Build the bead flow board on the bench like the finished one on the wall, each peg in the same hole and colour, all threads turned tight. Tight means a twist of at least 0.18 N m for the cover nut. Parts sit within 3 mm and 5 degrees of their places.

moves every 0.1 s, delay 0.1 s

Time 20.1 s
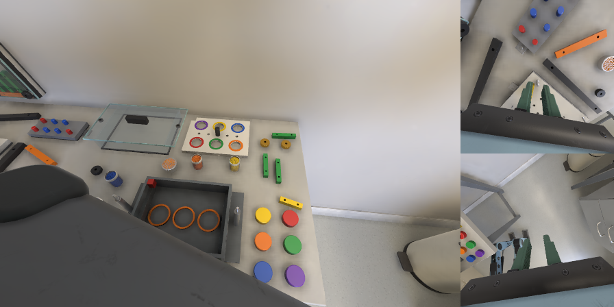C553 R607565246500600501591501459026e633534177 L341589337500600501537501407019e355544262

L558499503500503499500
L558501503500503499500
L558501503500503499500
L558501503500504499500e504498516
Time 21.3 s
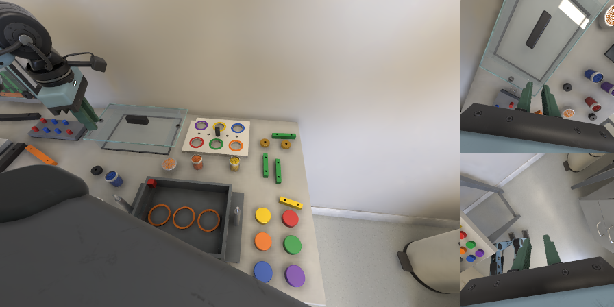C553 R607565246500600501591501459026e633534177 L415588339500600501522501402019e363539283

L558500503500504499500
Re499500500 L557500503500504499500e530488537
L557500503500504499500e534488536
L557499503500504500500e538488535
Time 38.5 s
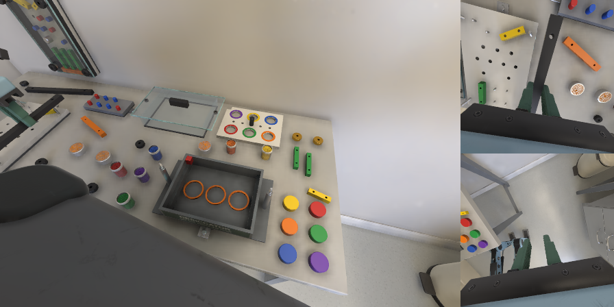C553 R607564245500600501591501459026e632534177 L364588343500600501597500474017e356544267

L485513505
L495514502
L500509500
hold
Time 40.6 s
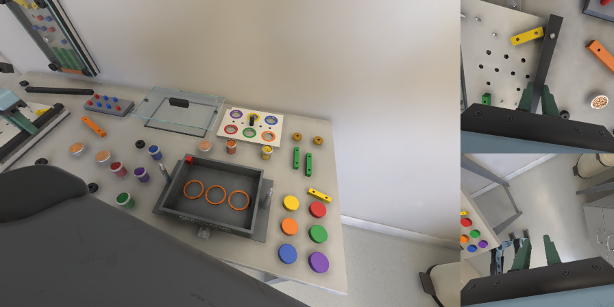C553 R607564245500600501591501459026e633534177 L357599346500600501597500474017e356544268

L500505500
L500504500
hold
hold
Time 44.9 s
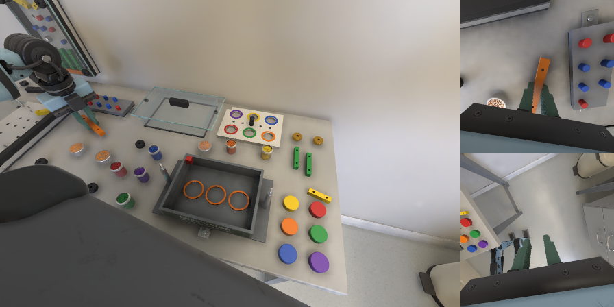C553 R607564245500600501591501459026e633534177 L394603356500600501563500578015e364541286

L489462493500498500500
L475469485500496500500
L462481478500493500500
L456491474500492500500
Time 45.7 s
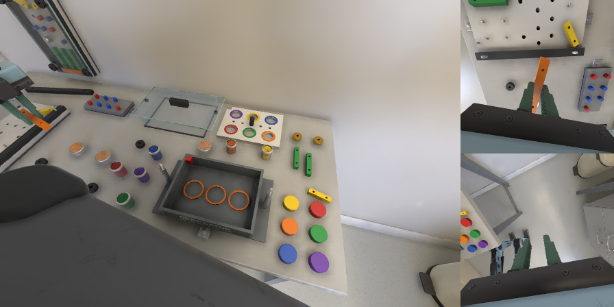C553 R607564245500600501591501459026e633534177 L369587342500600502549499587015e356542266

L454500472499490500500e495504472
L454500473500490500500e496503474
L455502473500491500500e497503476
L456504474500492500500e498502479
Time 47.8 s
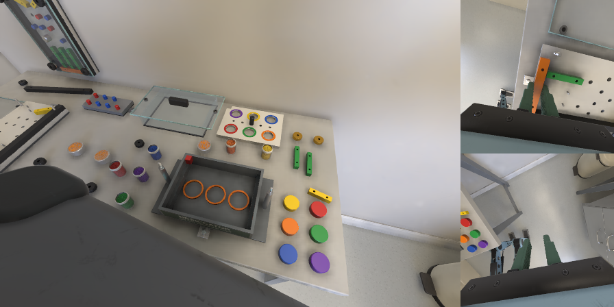C553 R607563245500600501591501459026e633534177 L332600319500600501526499597015e352545245

L500504500
hold
hold
L500501500500500500510
L500501500500500500509
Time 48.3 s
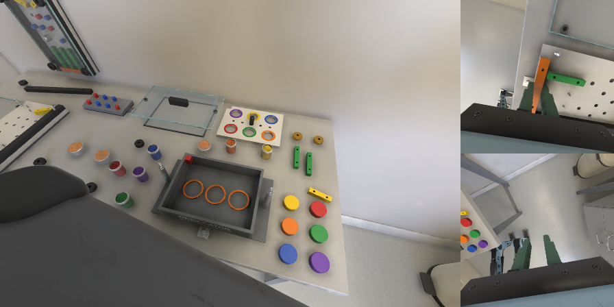C553 R607563245500600501591501459026e633534177 L332601320500600501526499597015e352545245

hold
L500500502500500500500
L500498501
L500489501
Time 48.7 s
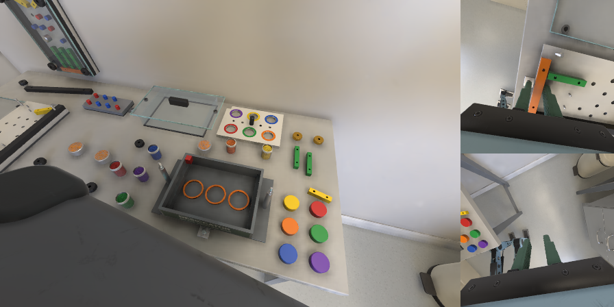C553 R607563245500600501591501459026e633534177 L332601319500600501526500597023e352545245

L502478502500501500500e499498500
L512469502500503500500e500498499
L524467500500506500500e499499497
L539476500500508500500
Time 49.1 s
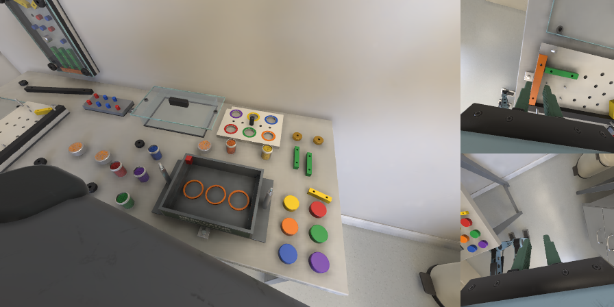C553 R607564245500600501591501459026e633534177 L334594320500600500528500596024e352545246

L551488500500509500500
L557496500500510500500e499501498
L558500500500510499500e500503502
L558501500500510499500e501502508
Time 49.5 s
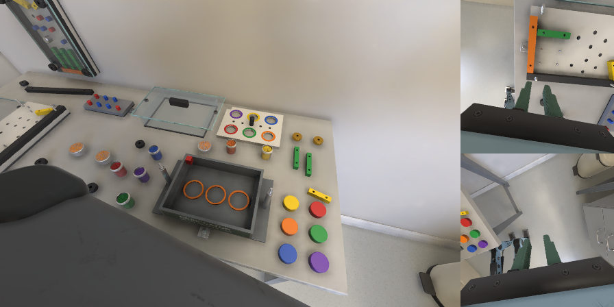C553 R607564245500600501591501459026e633534177 L354587320499600501540500592024e352545244

L558500500499511499500e500500512
L558500500499512499500e500497517
L558501501500512499500e502498521
L558501501500511499500e502497525
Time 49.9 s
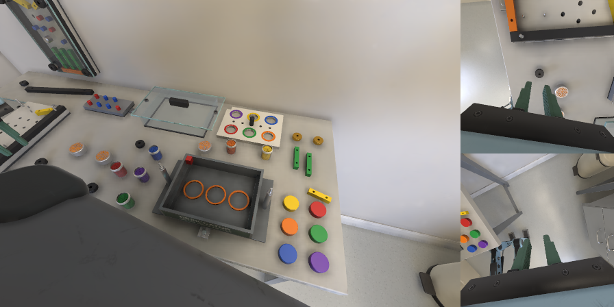C553 R607564245500600501591501459026e633534177 L378587319499600501554500584024e353545248

L558500500500512499500e503496529
L557500500500512500500e506494535
L557500500500512500500e509494540
L557500500500513499500
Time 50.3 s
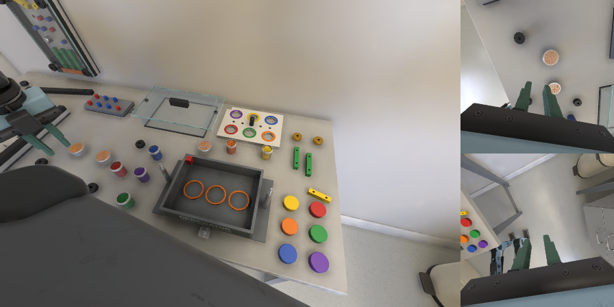C553 R607564245500600501591501459026e633534177 L403587319499600501568500573024e354543261

L557500500500513499500
L557500500500513499500
L557500500499513500500
L557500500499513500500
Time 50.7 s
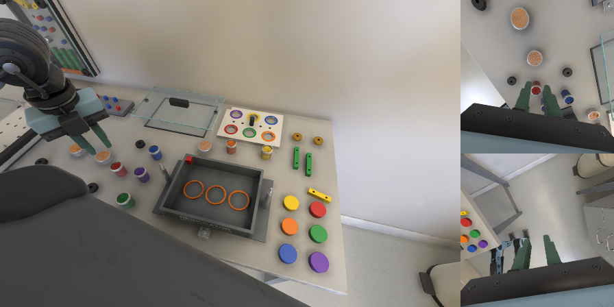C553 R607564245500600501591501459026e633534177 L424587319500600501579499561024e361540281

L558500501500513499500
L557500501500513499500e540491547
L557500500500513500500e546489545
L557500500501512500500e548490540
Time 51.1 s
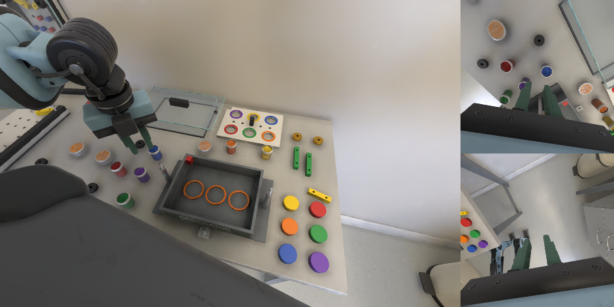C553 R607564246500600501591500459026e633534177 L452587319500600500591500542024e377536302

L557500500500512499500
L557499501500512499500
L557500500500513499500
L557500500500513500500e556497522
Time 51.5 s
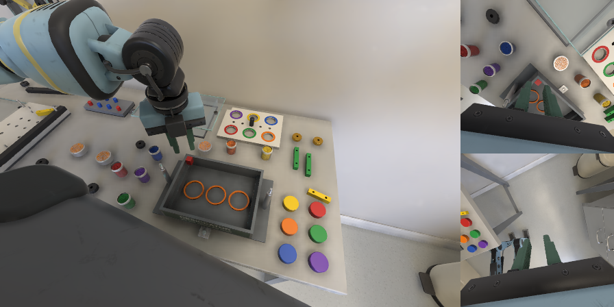C553 R607565246500600501591500459026e633534177 L477587319500600500597500525024e400534318

L557500500500512500500e557496517
L557500500500511499500e556496511
Re500496498 L557499501501511499500
L557501501501511499500
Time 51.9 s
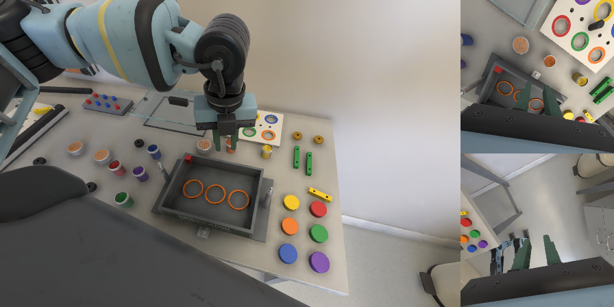C553 R607563245500600501591501459026e632533176 L498586318500600500600500509024e425531325

L557502500500511500500
L557498501500511499500
L556500500500510499500
L556501500501510499500
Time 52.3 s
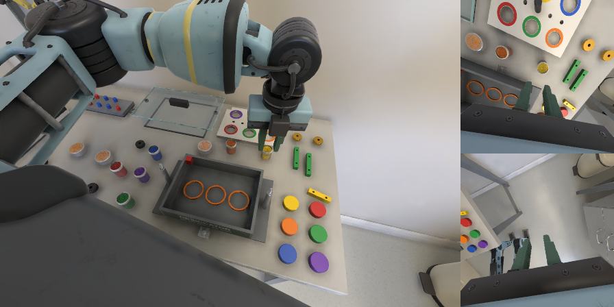C553 R607565245500600501591501459026e633534177 L526587319500600500600500490024e449533325

L555503501501509500500e553501483
L547509501501508500500e547502482
L536516501501506499500
L520520502500504499500
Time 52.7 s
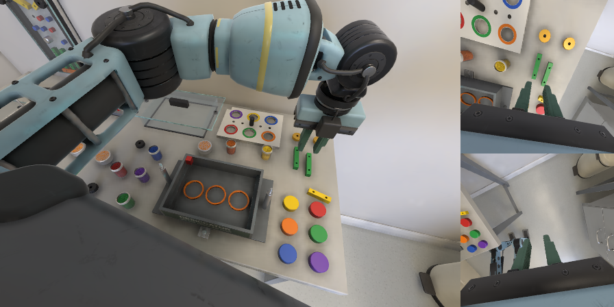C553 R607564245500600501591501459026e632534177 L548589318500600500597500477024e472534318

L507519502
L500512501
hold
hold
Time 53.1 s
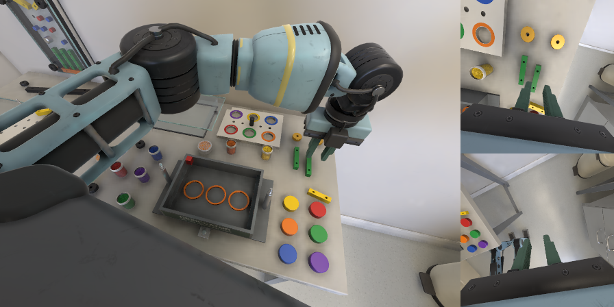C553 R607565245500600501591501459026e633534177 L554596318501600500596499473024e477538315

hold
L498513502500500500496
L496524502
L497526501
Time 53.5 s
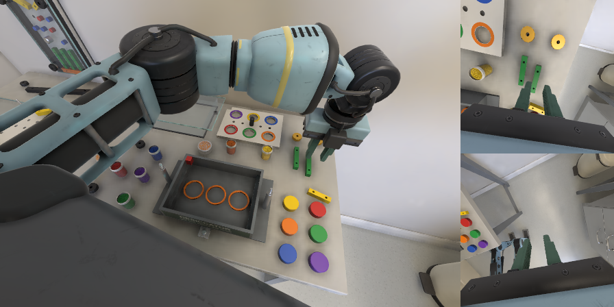C553 R607565246500600501591501459026e633534177 L554598319501600500596499473022e477539316

L499519501
L499511500
L500504500
hold
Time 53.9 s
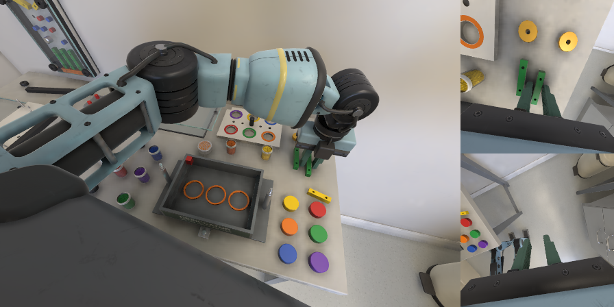C553 R607565245500600501591501459026e633534177 L553606319501600500596499473020e476543316

hold
L500499500500500500487
hold
hold
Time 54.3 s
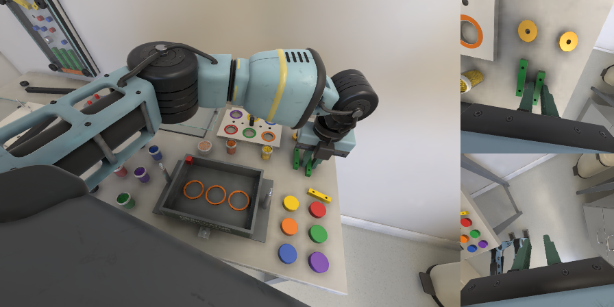C553 R607565245500600501591501459026e633534177 L553606319501600500596499473011e476543316

hold
L500499500
L500490500
L500479500
L500466501
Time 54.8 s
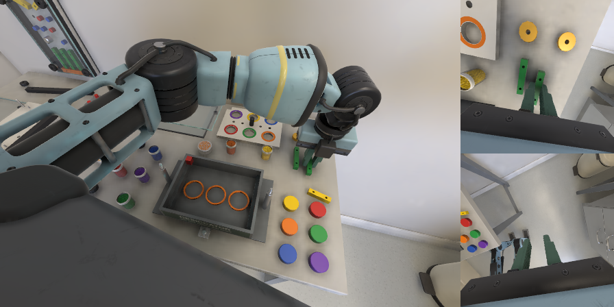C553 R607565245500600501591501459026e633534177 L553603319501600500596499473011e476542316

L499456500
L495451500
L487453500
L470465501
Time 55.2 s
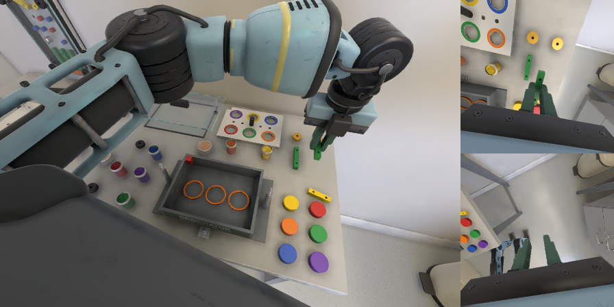C553 R607565246500600501591501459026e633534177 L551585319501600500596499473011e475533317

L455480502
L446492503
L445498502
L445501501
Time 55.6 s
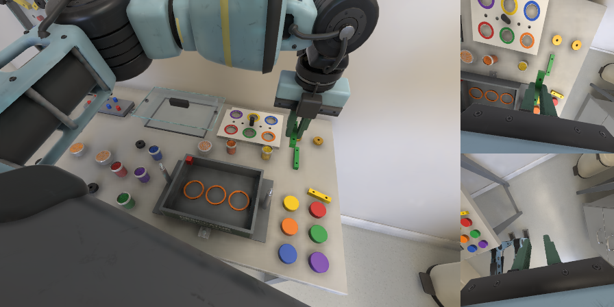C553 R607565245500600501591501459026e633534177 L532577320501600501596499473011e458528322

L444501502e446499506
L444501502
L444501502
L444501502
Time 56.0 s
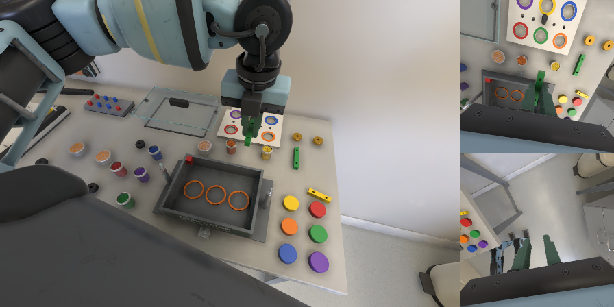C553 R607565246500600501591501459026e633534177 L512577321501600501596499473011e435528326

L444501502
L445501502
L445500502
L445500502e448503479
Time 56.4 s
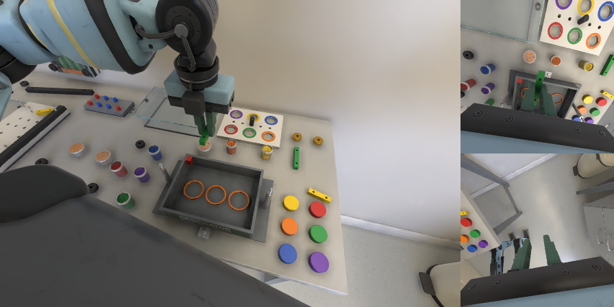C553 R607565245500600501591501459026e633534177 L485577322501600501596499473011e411530322

L445500501e450502473
L446500502
L445500502
L445499502
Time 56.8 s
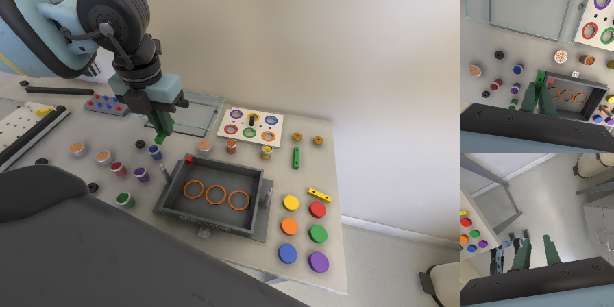C553 R607564245500600501591501459026e633534177 L461577323501600501596499473011e389532311

L445500502
L445500502
L446500502
L446500502
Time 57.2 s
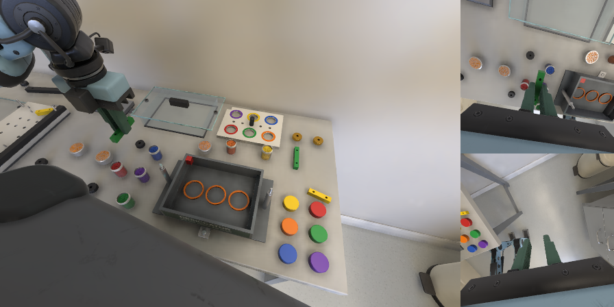C553 R607564245500600501591501459026e633534177 L438577324501600501596499473011e370536295

L445500503
L445500503501499501500
L445500502e483509462
L445500502e487510465
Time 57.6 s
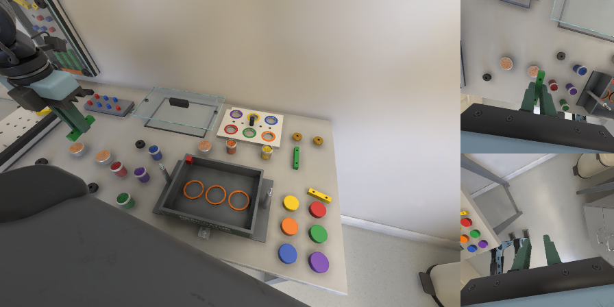C553 R607564245500600501591501459026e633534177 L414577325500600501597500474011e359539277

L445500502500500500500e489508468
L445500502e492505472
L446501502e495502475
Re499499500 L445501502e496496478
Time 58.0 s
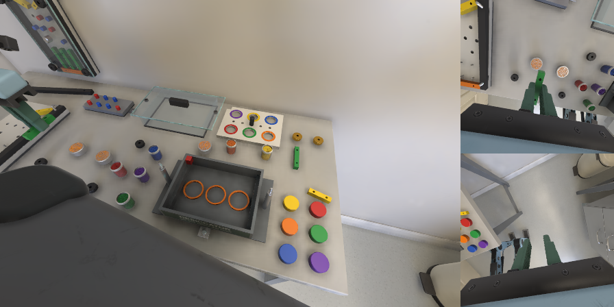C553 R607564245500600501591501459026e633534177 L393577326501600501597500474011e355542262

L445500502e497491481
L445500502e498491485
L445499503e499494491
L445501503e499498494
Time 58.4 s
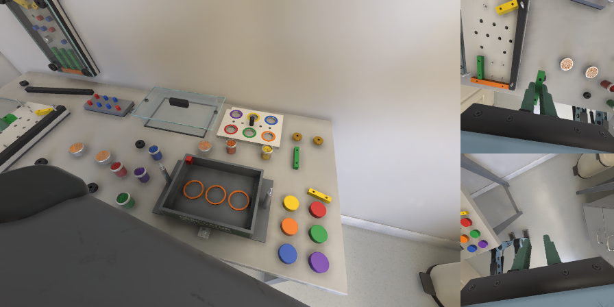C553 R607564245500600501591501459026e633534177 L367577327500600501597500474011e353540254

L447504502e500500498
L454516502e500500498
L465529501e500503498
L481536501e500503497
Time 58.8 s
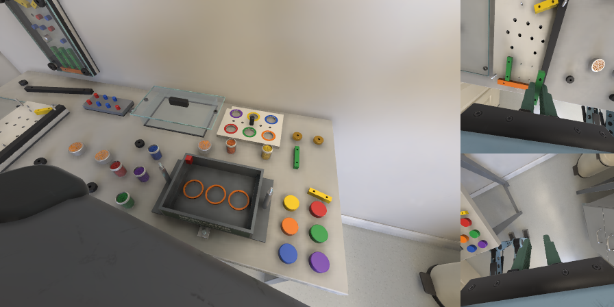C553 R607564245500600501591501459026e633534177 L347579328501600501597500474011e353539253

Re500499500 L494538501e500504497
L500530500
L501520501
L501512500
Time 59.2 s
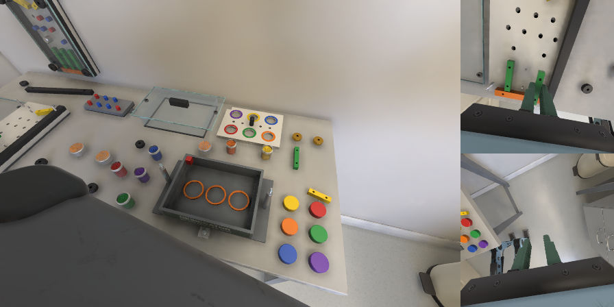C553 R607564245500600501591501459026e633534177 L342596328500600501597500474011e353541252

hold
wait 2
L500500500
L500502500
L500503500
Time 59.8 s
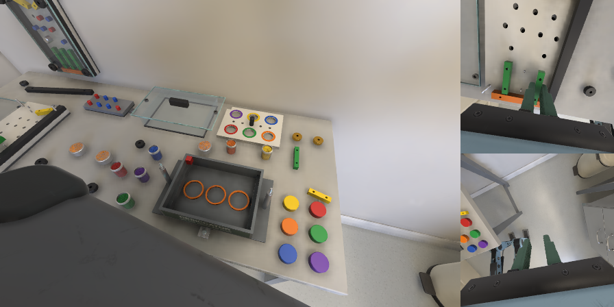C553 R607564245500600501591501459026e633534176 L343597329500600501597500474011e353541252

L500504500
L500505500
L500506500
L500506500
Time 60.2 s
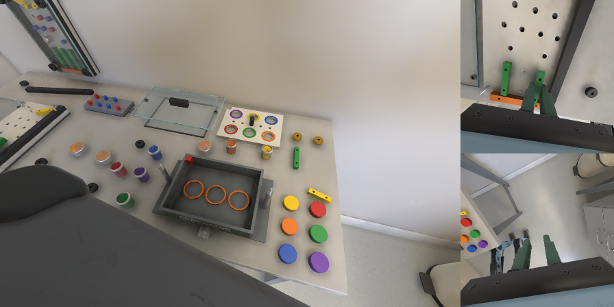C553 R607564245500600501591501459026e633534176 L343599329500600501597500474011e353541252

L500506500
L500505500
L500503500
hold
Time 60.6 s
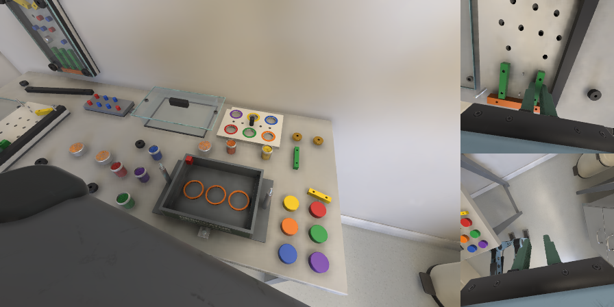C553 R607564245500600501591501459026e633534176 L343602329500600501597500474011e353541252

hold
L500501500500500500510
L500501500500500500509
hold
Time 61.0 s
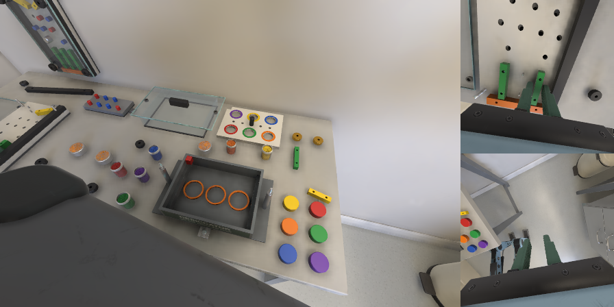C553 R607564245500600501591501459026e633534176 L343602329500600501597500474021e353541252

hold
L500494500
L500484500
L505474500e500501496
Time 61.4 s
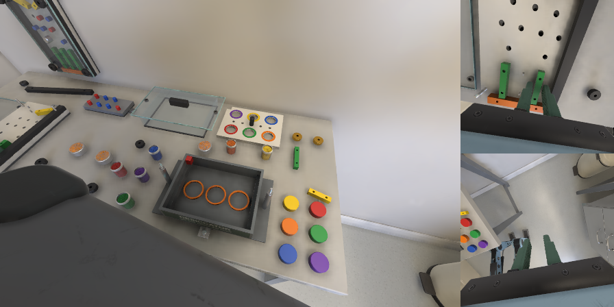C553 R607564245500600501591501459026e633534176 L343600329500600501597500474020e353541252

L516467500
L530471500
L544482499500500500500
L552492499e500502501
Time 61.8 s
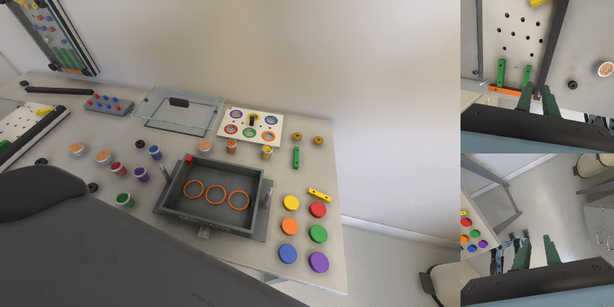C553 R607564245500600501591501459026e633534177 L352588328500600502597501474020e353540251

L555498500e501502507
L556500500e501502511
L557500499
L556499500
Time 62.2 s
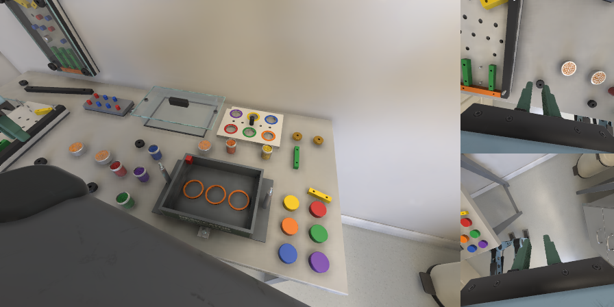C553 R607564246500600501591501459026e633534177 L375587328500600502597501474020e353541253

L556501499
L556501499
L556500499500499499500e507501530
L556500500e510502535
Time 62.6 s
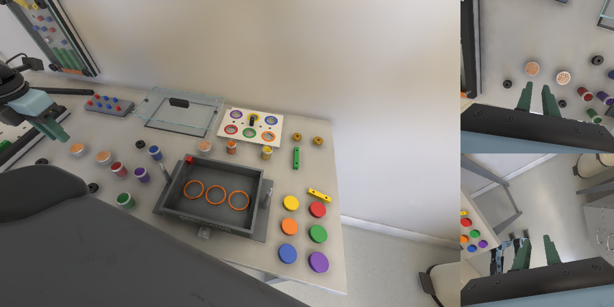C553 R607565246500600501591501459026e633534177 L399587327500600502597501474020e355539263

L556500500
L556500499
L555500499
L555500500
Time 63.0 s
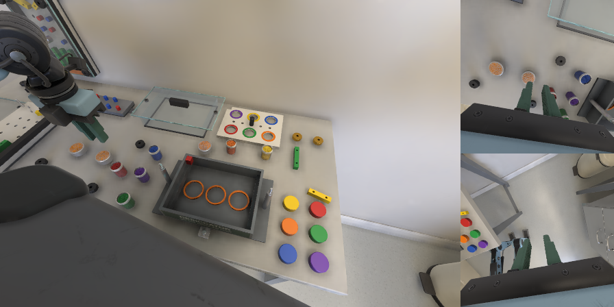C553 R607564245500600501591501459026e633534177 L420587327500600502597500475020e360539279

L555500500
L556500499499500500500
L556500499e538497544
L556500500e542495541
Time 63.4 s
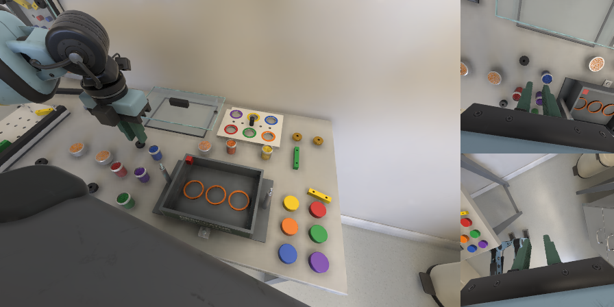C553 R607564245500600501591500459026e633534177 L447587326500600501597500475020e373539298

L555500500e544496537
L555500499
L555500499500499499500
L556500499
